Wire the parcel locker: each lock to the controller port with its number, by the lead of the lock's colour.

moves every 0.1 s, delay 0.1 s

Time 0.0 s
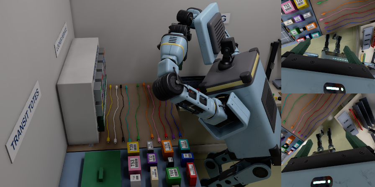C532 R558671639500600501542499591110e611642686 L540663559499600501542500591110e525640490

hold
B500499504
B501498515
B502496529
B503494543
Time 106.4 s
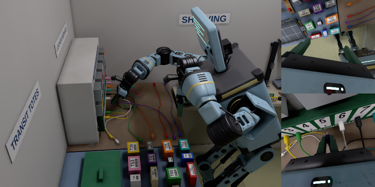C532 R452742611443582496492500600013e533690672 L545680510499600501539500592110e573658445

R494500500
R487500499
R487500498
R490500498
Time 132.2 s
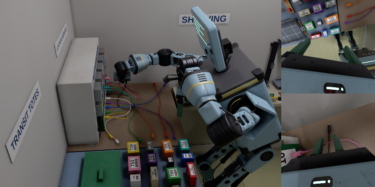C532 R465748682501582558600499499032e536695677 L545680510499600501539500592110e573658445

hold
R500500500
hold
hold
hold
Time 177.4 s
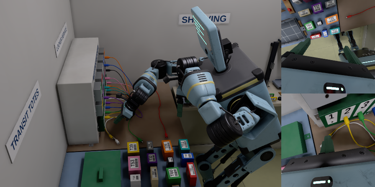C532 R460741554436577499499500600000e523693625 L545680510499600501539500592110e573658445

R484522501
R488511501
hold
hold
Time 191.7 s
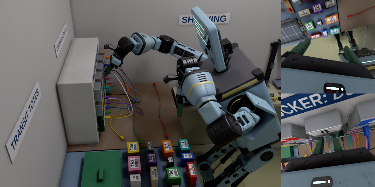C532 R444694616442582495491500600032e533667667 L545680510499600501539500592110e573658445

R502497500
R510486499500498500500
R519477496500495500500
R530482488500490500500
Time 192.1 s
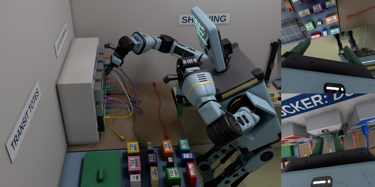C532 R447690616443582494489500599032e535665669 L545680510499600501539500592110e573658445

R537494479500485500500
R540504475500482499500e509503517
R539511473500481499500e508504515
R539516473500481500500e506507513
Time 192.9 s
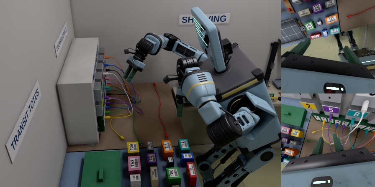C532 R480697596453582467442499582032e541670681 L545680510499600501539500592110e573658445

R536527479500482499500e502512507
R535529480500482500500
R535529481499482500500
R535531482500482499500
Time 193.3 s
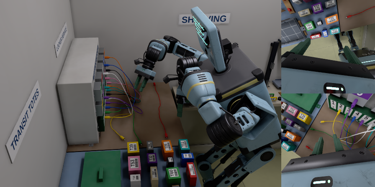C532 R496709587463582455422499563032e541677684 L545680510499600501539500592110e573658445

R534531483500482500500
R533531483500482500500
R533532484500482500500e497515498
R534533484500482500500e496512495
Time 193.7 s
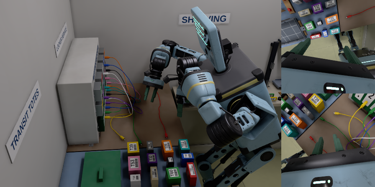C532 R511722579477582447408500539032e540684683 L545680510499600501539500592110e573658445

R534532484500482500500
R533532483500482500500
R531532481500482499500
R524530477500482499500
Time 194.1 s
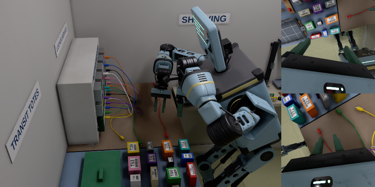C532 R526737572493582443401500512032e537691679 L545680510499600501539500592110e573658445

R516526474500484500500
R508521475500489500500
R503514480500494500500
R501507490500497500500
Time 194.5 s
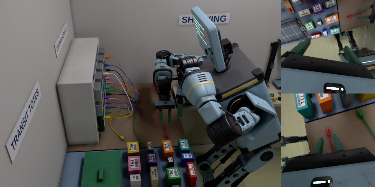C532 R533747562505582443400500491032e532697669 L545680510499600501539500592110e573658445

R500502498
hold
hold
hold
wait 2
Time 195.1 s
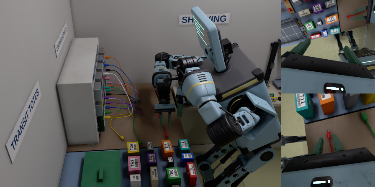C532 R533748560506582443401500490032e531698668 L545680510499600501539500592110e573658445

hold
R500500501
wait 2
R500502499e499497499
R501511495500501500500
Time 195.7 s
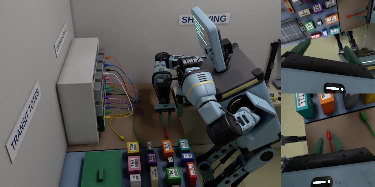C532 R533749560506582443401500490032e531697668 L545680510499600501539500592110e573658445

R502521491
R501524490500501500500
R501522492
R500516494
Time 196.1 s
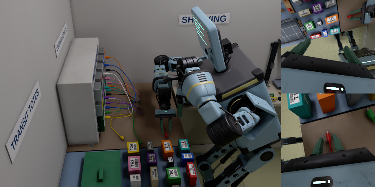C532 R533758556505582443400500491032e530703664 L545680510499600501539500592110e573658445

R500510495
R501505498
R500502500
hold
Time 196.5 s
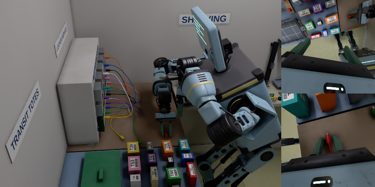C532 R534761555505582443400500491032e530705663 L545680510499600501539500592110e573658445

R500501500500500500468
hold
hold
hold
hold
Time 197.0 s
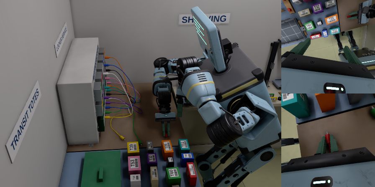C532 R533761555505582443400500491013e530705663 L545680510499600501539500592110e573658445

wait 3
R500488500500504500500
R499474500500508500500
R498468501500513500500
R495470502500516500500e498483501
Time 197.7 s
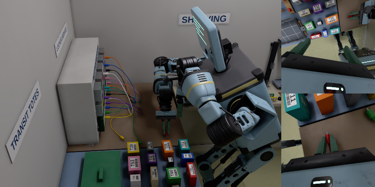C532 R533754555500582442400500500013e530701664 L545680510499600501539500592110e573658445

R486475502500518500500
R477480502500518500500
R471486502500518500500
R468490502500518500500
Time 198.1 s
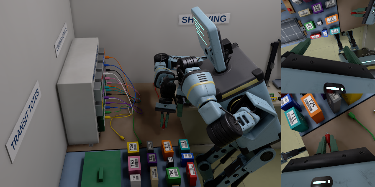C532 R526743556484582445404500527013e529696663 L545680510499600501539500592110e573658445

R467493502500518500500
R467494502500518500500e497495493
R468495502500518500500e497496493
R468495503500518500500e497497492
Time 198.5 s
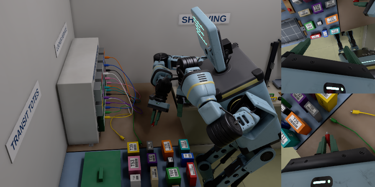C532 R511740557470582451415500552013e528694661 L545680510499600501539500592110e573658445

R467495503500519500500e496497490
R467495503500518500500e496496489
R468495503500518500500
R468495504500518500500
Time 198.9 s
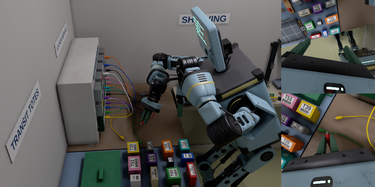C532 R496738558458582461432500574013e526693656 L545680510499600501539500592110e573658445

R469496505500518500500
R468495505500518500500
R468496504500518501500
R469498504500518501500e496495481
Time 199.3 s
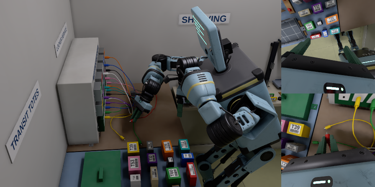C532 R482736560449582474455500589013e525693649 L545680510499600501539500592110e573658445

R469501504500519500500
R469504503500518500500
R470511502500516500500
R471513501500514500500
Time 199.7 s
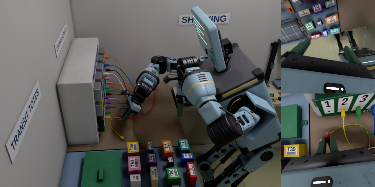C532 R468737561444582489481500598013e523693639 L545680510499600501539500592110e573658445

R473510500500508500500
R477506499
R486503499
hold
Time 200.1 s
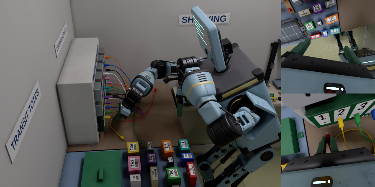C532 R457741561443582495492500600013e523695633 L545680510499600501539500592110e573658445

hold
hold
hold
R493499499
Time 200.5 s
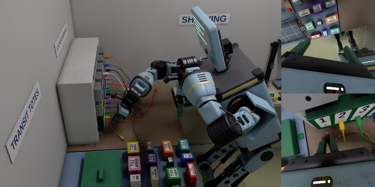C532 R457741561443582495491500600013e523695633 L545680510499600501539500592110e573658445

R486499498
R486500498e499496489
R489500499
R490499500
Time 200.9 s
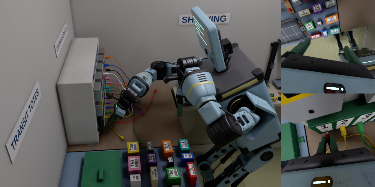C532 R451741560443582495491500600013e523694629 L545680510499600501539500592110e573658445

R491500500
R490500499500501502500
R489499499500501503500
R488499499500500504500
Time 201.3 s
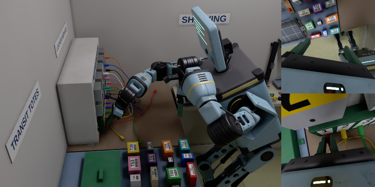C532 R449741560443582496492500600013e523694626 L545680511499600501539500592110e573658445

R488499499499500504500
R489499500499500504500
hold
hold
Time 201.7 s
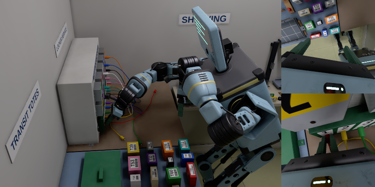C532 R449741560442582496492500600013e524695626 L546680511499600501539500592110e573658445

R495499500499500501500
R500498500499500500500
R502498500500500500500
hold
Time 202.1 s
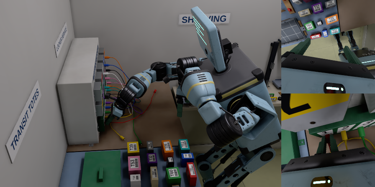C532 R449741560443582495492500600013e523694627 L545680510499600501539500592110e573658445

hold
R501499500
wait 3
R501499500500500500519
hold
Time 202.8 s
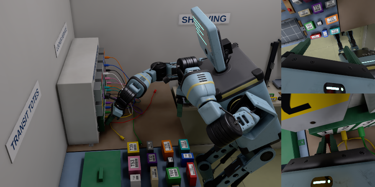C532 R449741560443582495492500600013e523695627 L545680510499600501539500592110e573658445

hold
hold
R501500501
R505492500500498500500
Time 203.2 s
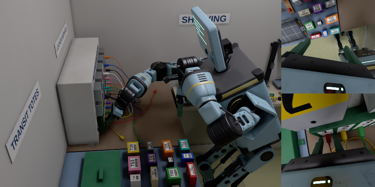C532 R449741560443582495492500600032e523694627 L545680510499600501539500592110e573658445

R510481500500496500500
R512479499500491500500
R511485499500485500500
R511491498500481500500
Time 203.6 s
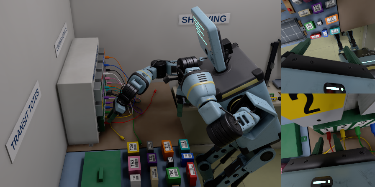C532 R453734560443582489481500598032e523692634 L545680510499600501539500592110e573658445

R512493498500481500500
R514496498500481500500e502498521
R515497498500481500500
R516499498500481500500
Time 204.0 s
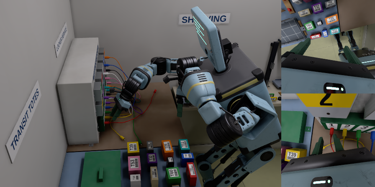C532 R459732559449582474454500589032e524691643 L545680510499600501539500592110e573658445

R516501498499481500500
R515502498500481500500
R515502498500481500500
R516504499500481500500
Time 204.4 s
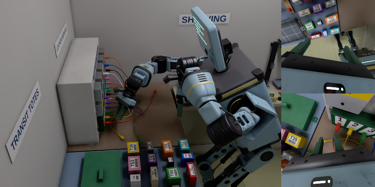C532 R466732558459582460430500571032e525694649 L545680510499600501539500592110e573658445

R515505501500481500500
R512507503500481500500e503505511
R508510505500481500500e503506509
R503511507500482500500
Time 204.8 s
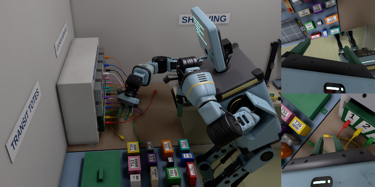C532 R472735559472582450412500548032e526697654 L545680510499600501539500592110e573658445

R499511507500481500500
R497512506500481500500
R498512505500481500500
R500512501500481500500
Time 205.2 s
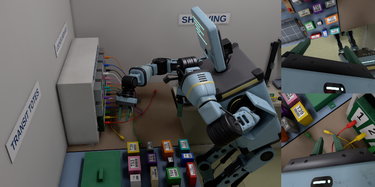C532 R472740562488582444402500522032e526701653 L545680510499600501539500592110e573658445

R501513498500481500500
R503512494500481501500
R504511491500482501500
R503510487500486500500
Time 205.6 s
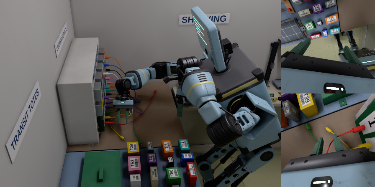C532 R473745561504582443400500493032e525705645 L545680510499600501539500592110e573658445

R503511485500491500500
R502508490
R501503496501499500500
hold
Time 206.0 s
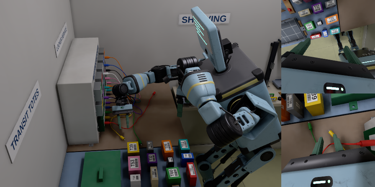C532 R474749556511582443402500481032e525706639 L545680510499600501539500592110e573658445

R500500500
hold
hold
R501512496500499500534
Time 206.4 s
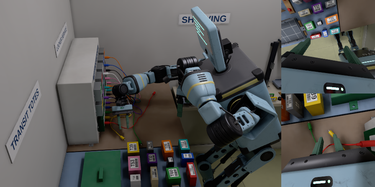C532 R474749556511582444402500481032e525706638 L545680510499600501539500592110e573658445

R502523492e502508493
R502525491499499501500e501509492
R501520493499499501500
R502516494
